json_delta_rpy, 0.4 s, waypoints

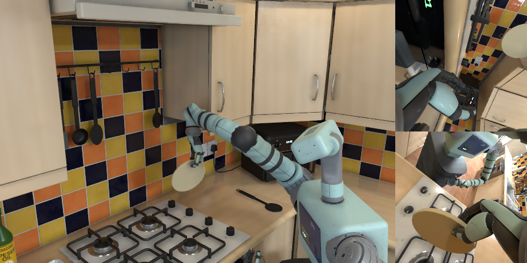R 470 -354 1218, 29 -17 -94, -39 88 -28, 5, tips 13 32 103, 18 49 105, 3 51 104. L 253 -122 951, -32 -58 74, -29 81 51, 44, tips 12 -11 104, 18 -67 105, 3 -67 105. Camera 505 944 1707, -4 -96 -26, -100 4 0

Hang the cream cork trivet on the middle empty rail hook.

{"right": {"position": {"x": 53.8, "y": -41.3, "z": 74.0}, "rotation": {"roll": -18.6, "pitch": -16.8, "yaw": -6.8}, "grip": 0.00, "thumb": {"thumb_x": 1.4, "thumb_y": 15.1, "thumb_z": -6.1}, "index": {"index_x": -1.0, "index_y": -12.0, "index_z": -5.0}, "middle": {"middle_x": 1.2, "middle_y": -4.4, "middle_z": -1.9}}, "left": {"position": {"x": -0.1, "y": 0.0, "z": 0.0}, "grip": 0.55, "thumb": {"thumb_x": -0.2, "thumb_y": 0.2, "thumb_z": 0.0}, "index": {"index_x": -0.1, "index_y": 0.6, "index_z": 0.0}, "middle": {"middle_x": 0.1, "middle_y": 0.3, "middle_z": 0.0}}}
